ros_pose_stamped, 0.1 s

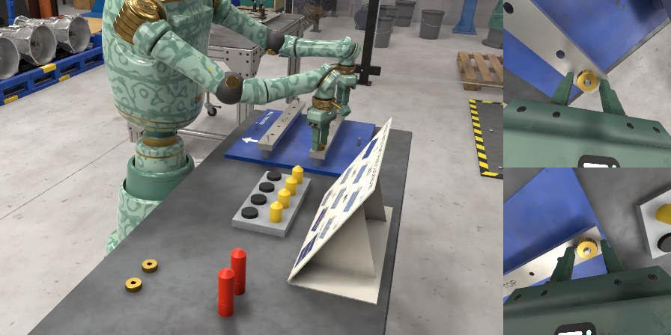R 587 -54 89, 1 1 -100, -29 -96 -1, 45. L 592 356 90, 0 0 -100, -52 85 0, 45. Base. Camera 813 -1509 713, -26 86 -44, 95 31 3
right_pose: {position: {x: 0.5868, y: -0.0541, z: 0.0894}, orientation: {x: -0.989, y: 0.146, z: -0.002, w: 0.003}}
right_gripper: {position: 0.0449}
left_pose: {position: {x: 0.5922, y: 0.3562, z: 0.0899}, orientation: {x: -0.269, y: 0.963, z: -0.001, w: 0.001}}
left_gripper: {position: 0.0448}
base: {forward: 0.0000, left: 0.0000, turn_left: 0.000}

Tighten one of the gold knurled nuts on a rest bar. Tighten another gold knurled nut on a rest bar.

right_pose: {position: {x: 0.5871, y: -0.0539, z: 0.0895}, orientation: {x: -0.996, y: -0.089, z: -0.002, w: 0.000}}
left_pose: {position: {x: 0.5919, y: 0.3564, z: 0.0897}, orientation: {x: -0.471, y: 0.882, z: -0.001, w: 0.000}}
base: {forward: -0.0001, left: 0.0001, turn_left: 0.000}
